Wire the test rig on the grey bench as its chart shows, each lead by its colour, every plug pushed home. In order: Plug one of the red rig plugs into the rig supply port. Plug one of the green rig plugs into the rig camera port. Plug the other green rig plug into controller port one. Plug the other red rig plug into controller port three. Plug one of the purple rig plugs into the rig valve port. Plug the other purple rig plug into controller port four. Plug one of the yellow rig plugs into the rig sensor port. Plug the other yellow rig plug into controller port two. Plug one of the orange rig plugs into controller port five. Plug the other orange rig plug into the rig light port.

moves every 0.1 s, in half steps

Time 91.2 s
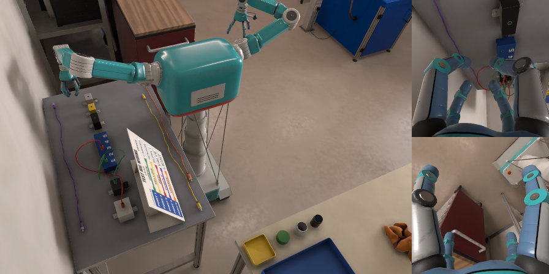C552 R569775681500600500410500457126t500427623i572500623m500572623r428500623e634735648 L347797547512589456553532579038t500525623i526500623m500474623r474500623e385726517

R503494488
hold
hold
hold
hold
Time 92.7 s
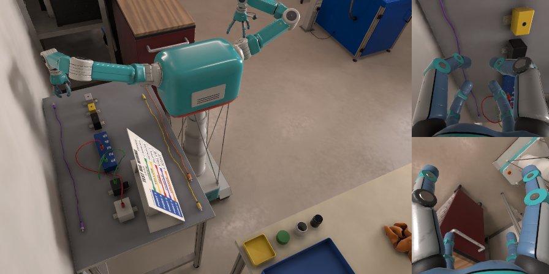C552 R568775680500600500410500457126t500427623i572500623m500572623r428500623e633736650 L331803554504599489544509589038t500525623i526500623m500474623r474500623e383729517

L446522526533492513500
L448526526533494511500
L450528526533494513500
L452530524533492513500
L456534522533492513500
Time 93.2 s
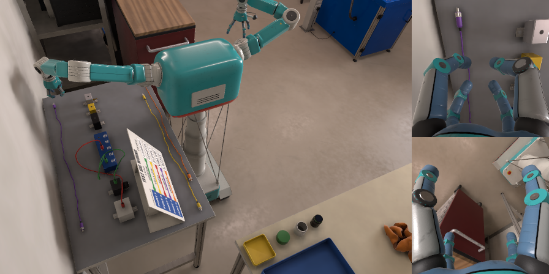C552 R568775680500600500410500457126t500427623i572500623m500572623r428500623e633736650 L317811561492598519538485591038t500525623i526500623m500474623r474500623e380733518

L456538522533492513500
L458540521533492515500
L459542519533492515500
L463544517533494515500
L465548517531494516500
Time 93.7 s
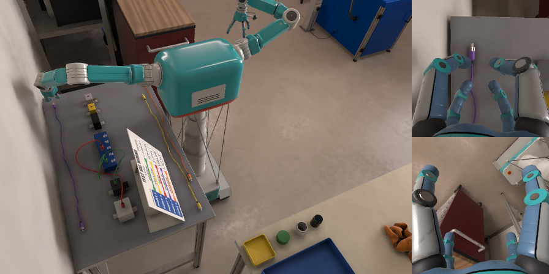C552 R568775680500600500410500457126t500427623i572500623m500572623r428500623e633736650 L306823567478586546536463586038t500525623i526500623m500474623r474500623e376739520

L467548515529492516500
L473542512523492514500
L481530508519494511500
L488514505511498507500
L496504502
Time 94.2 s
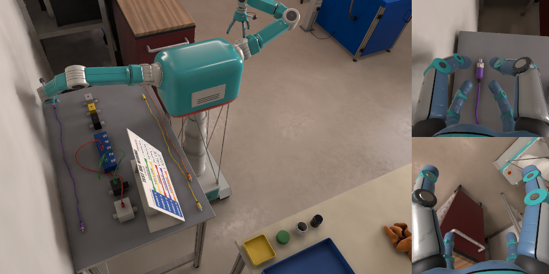C552 R568775680500600500410500457126t500427623i572500623m500572623r428500623e633736650 L300831570467575558536453580038t500525623i526500623m500474623r474500623e372747524

hold
hold
hold
hold
L496516504502502500500
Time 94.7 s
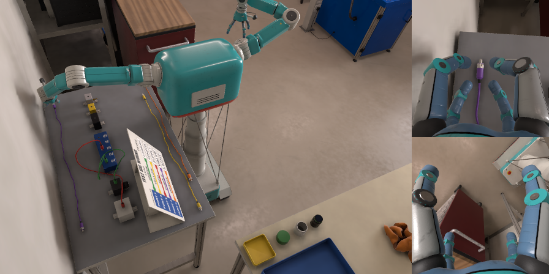C552 R568775680500600500410500457126t500427623i572500623m500572623r428500623e633736650 L300831570467574558537453580038t500525623i526500623m500474623r474500623e372747524

L491538511502504500500
L489558515
L491562513500502500500
L496548506500502500500
L498530500e493526517
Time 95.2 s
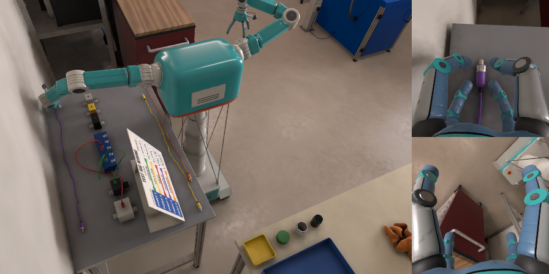C552 R568775680500600500410500457126t500427623i572500623m500572623r428500623e633736650 L298845573469574560539452579038t500525623i526500623m500474623r474500623e368759529

L500512500
L500502500
hold
hold
L500506500t500497501i495500500m500503501r504500501
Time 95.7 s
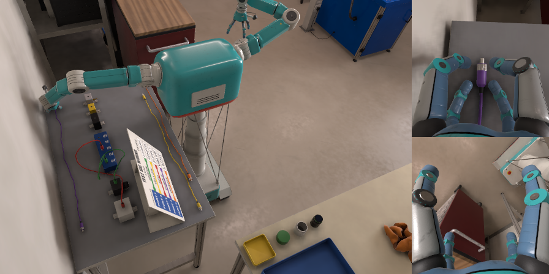C552 R568775680500600500410500457126t500427623i572500623m500572623r428500623e633736650 L297847573469574560539452579038t500525623i525500623m500474623r474500623e368761531

L500514502t500496501m500504501
L500512502500500498500t500496500i495500500m500504500r505500500
L500504500t500494500i494500500m500506500r506500500
L502504500t500494500i494500500m500505500r506500500
Lt500495500i494500500m500505500r506500500
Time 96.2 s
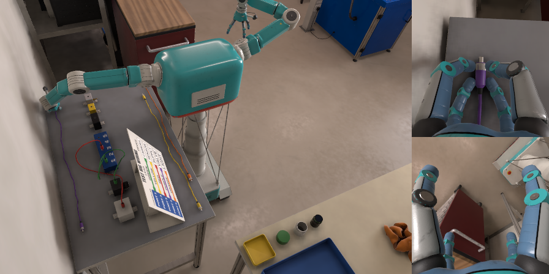C552 R568775680500600500410500457126t500427623i572500623m500572623r428500623e633736650 L297849573470574560538452579022t500517623i517500624m500482623r482500624e368763532

L500502500t500494500i494500500m500500501r501500500
Lt500494500i494500500m500499500r500500499
Lt500494500i494500500
Lt500494500i494500500
Lt500494500i494500499
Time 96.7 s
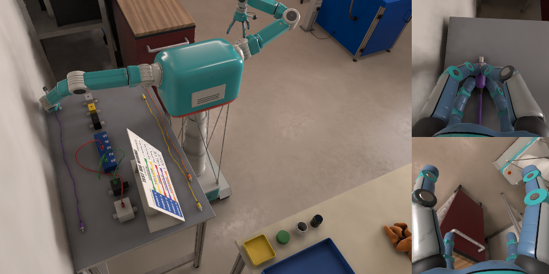C552 R568775680500600500410500457126t500427623i572500623m500572623r428500623e633736650 L297849573470574560538452579014t500509624i509500624m500482623r482500623e368763532

Lt500494499i493500499
Lt500494497i491500495m500508497r508500497
Lt500483488i475500481m500525486r526500485
Lt500474477i464500463m500537470r537500470
Lt500472474i462500459m500538466r539500466
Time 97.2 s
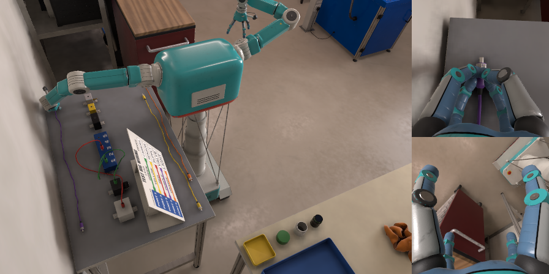C552 R568775680500600500410500457126t500427623i572500623m500572623r428500623e633736650 L297849573470574560538452579005t500504621i506500622m500485622r485500622e368763532

Lt500474476m500537467
Lt500475478i463500461r537500467
L500496498t500476479
L502486498
L500476498t500478481i465500465m500535471r535500471
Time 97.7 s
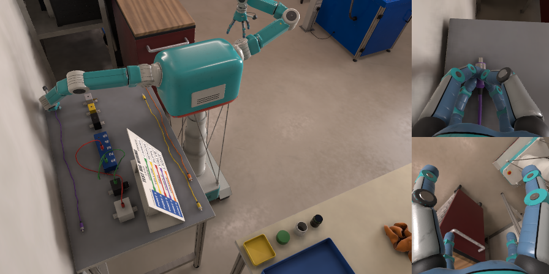C552 R568775680500600500410500457126t500427623i572500623m500572623r428500623e633736650 L298848573470574560538452579004t500502620i506500622m500485622r485500622e368762531

L500466498t500483487i470500474m500529479r529500479
L500470500i471500475m500528480r528500480
L500476500
L500486500
hold
